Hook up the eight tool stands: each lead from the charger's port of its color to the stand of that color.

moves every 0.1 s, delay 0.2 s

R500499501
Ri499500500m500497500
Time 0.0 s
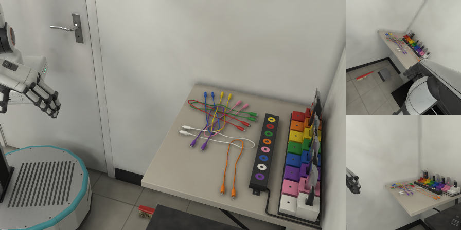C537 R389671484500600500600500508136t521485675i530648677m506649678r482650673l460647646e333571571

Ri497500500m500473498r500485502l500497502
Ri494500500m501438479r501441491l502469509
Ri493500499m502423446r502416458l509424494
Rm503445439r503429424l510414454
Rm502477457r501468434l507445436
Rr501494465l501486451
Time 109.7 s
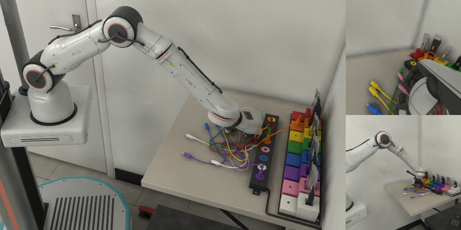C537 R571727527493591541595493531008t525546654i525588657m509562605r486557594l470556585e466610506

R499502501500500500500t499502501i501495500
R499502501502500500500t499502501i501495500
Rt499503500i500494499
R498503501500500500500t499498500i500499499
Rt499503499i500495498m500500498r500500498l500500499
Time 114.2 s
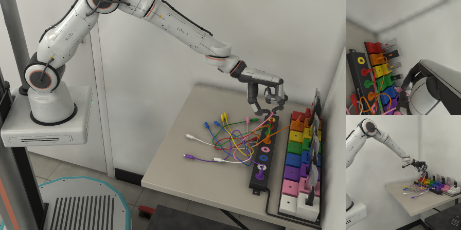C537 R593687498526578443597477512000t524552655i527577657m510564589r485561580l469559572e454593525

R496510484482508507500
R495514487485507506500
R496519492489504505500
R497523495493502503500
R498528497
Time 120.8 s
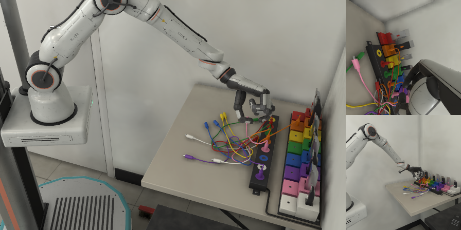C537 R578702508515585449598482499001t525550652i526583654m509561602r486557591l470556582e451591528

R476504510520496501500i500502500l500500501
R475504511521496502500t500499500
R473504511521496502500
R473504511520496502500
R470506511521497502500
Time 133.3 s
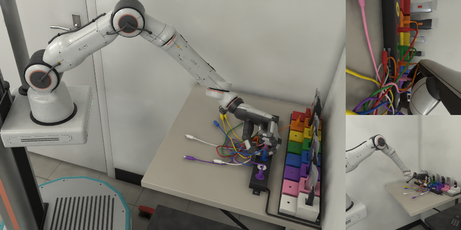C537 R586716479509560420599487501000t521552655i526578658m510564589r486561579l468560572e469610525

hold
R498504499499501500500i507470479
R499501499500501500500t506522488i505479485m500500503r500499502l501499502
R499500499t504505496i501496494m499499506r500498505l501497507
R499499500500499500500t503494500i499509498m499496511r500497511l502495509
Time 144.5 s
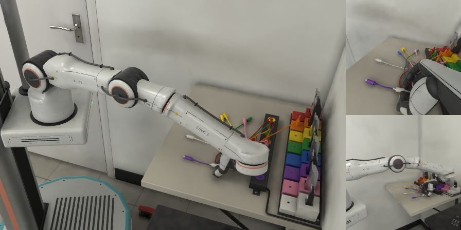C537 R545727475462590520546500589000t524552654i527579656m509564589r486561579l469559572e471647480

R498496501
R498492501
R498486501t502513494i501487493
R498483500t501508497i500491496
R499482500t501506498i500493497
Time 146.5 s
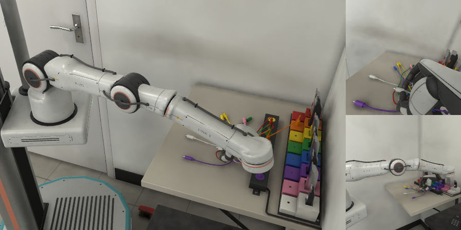C537 R552716486468587537545480587000t524552655i526579657m509564589r486561579l469559572e472652481

Rt502509496i501491496
Rt501507497i501493497
hold
R499497500
R499494500
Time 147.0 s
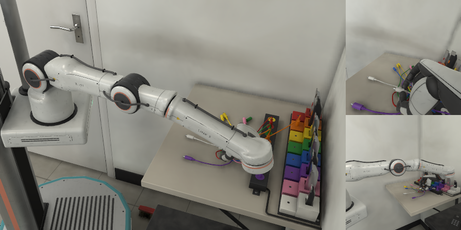C537 R552716487468587538546479586000t524551655i526580657m509564589r486561579l469559572e472652481

R499490500
R499484501
R499479501
R499474501
R499473501500501500500
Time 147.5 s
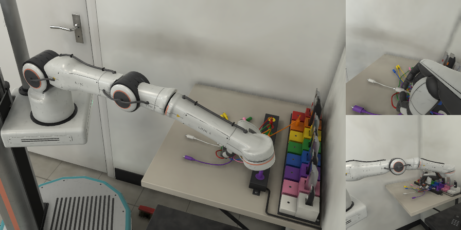C537 R552710486468587538546479586000t524551655i526580657m509564589r486561579l469559572e472649481

R501474500500502499500
R503480498500504499500
R508488496499507498500
R511493494498510496500
R513497493496511494500t502509496i502492495
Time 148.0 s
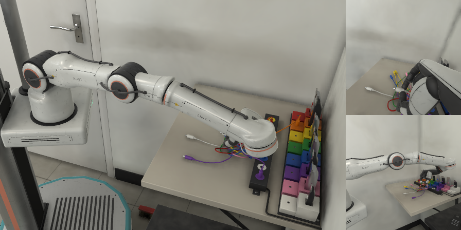C537 R555699485472587540551479583000t524551655i526580657m509564589r486561579l469559572e470641481

R515498492495512493500t502510496i502490495
R515499492494511493500t502512495i502489494
R515499491493511492500t502513494i502487494
R515499492491511492500t502515493i503486493
R514499492490511492500i503485492
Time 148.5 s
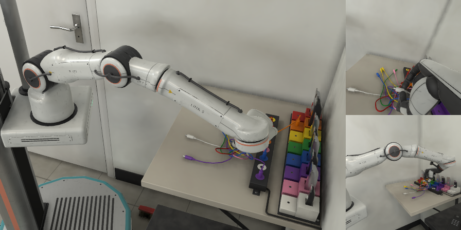C537 R565699480491593535566479572000t524552655i526579657m509564589r486561579l469559572e466626481

R514499493490511491500t502516492
R514499492489510491500
R513499493488510491500
R513499493487510491500
R512499493487510491500
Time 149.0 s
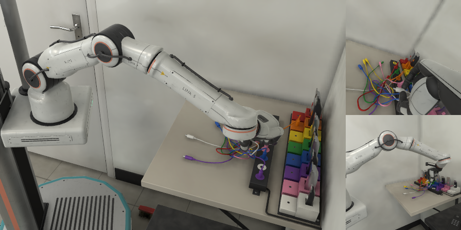C537 R573699476508598520575481563000t524552655i526579657m509564589r486561579l469559572e460612486

R512500493486510492500
R511500494486510492500
R511500496486511492500
R510500496485511493500
R509501497485511494500
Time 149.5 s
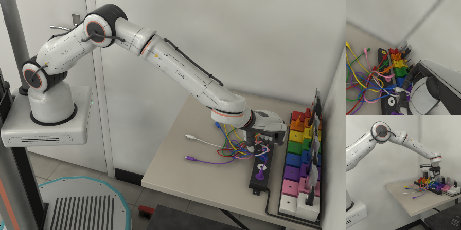C537 R581700470524597494584483552000t524552655i526579657m509564589r486561579l469559572e455601494

R507501497486512495500
R506501498485514495500
R506500499482516495500
R505500500481516496500
R502499501485513497500
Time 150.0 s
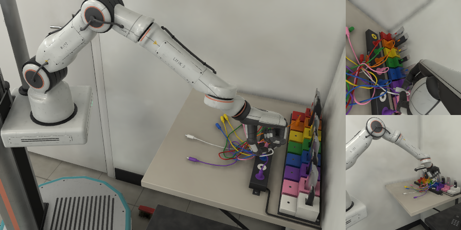C537 R586701467526587459594487532000t524552655i526579657m509564589r486561579l469559572e453595503

R500499501489510499500
R498499501489511500500
R497500501487512500500t503515493i503486492
R496500502485512500500t503514493
R494501503486512501500t503515493
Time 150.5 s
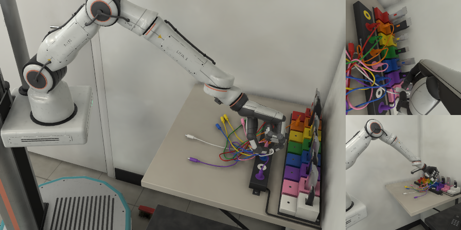C537 R586700466518577439598489516000t524552655i526579657m509564589r486561579l469559572e455595512

R494506504488510501500
R495512503491508501500
R497517501495504501500
R498519500
R499515500499500500500
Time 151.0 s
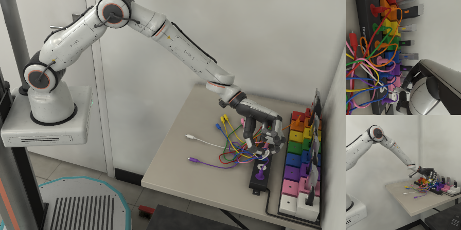C537 R583704466506565424600492501000t524552655i527579657m509564589r486561579l469559572e461601518

R499509501
R499504501t502511495i501490495
Rt501507497i500493497
hold
hold
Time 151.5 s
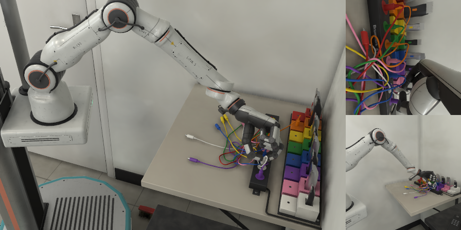C537 R582710466506564423600492501000t524552655i526579657m509564589r486561579l469559572e463603518

hold
hold
R499499499
hold
R499499499
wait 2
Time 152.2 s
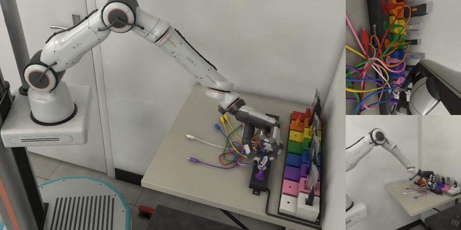C537 R582709466506564423600492501000t524551655i526579657m509564589r486561579l469559572e463603518

R500501499
R501504498
R500505498
R500504499
R499503500
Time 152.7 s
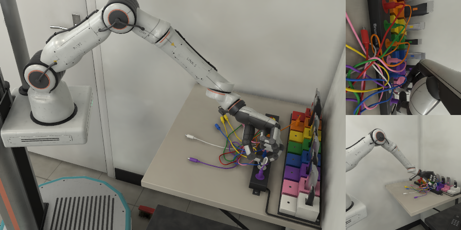C537 R583711465506564423600493501000t524551655i526579657m509564589r486561579l469559572e464604517

R499502501
hold
R499500502
R499500503
R498501504
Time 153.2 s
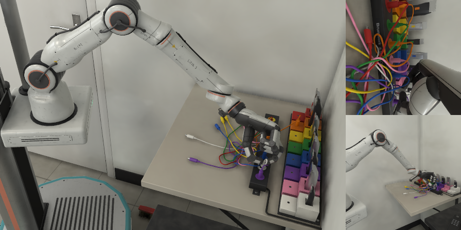C537 R583712465506564423600492501000t524551655i526579657m509564589r486561579l469559572e465605517

R497501505
R497501505t502510496i502491495
Rt502511495i502489494
R498500499t502513494i502488493
Rt502514494i502487493
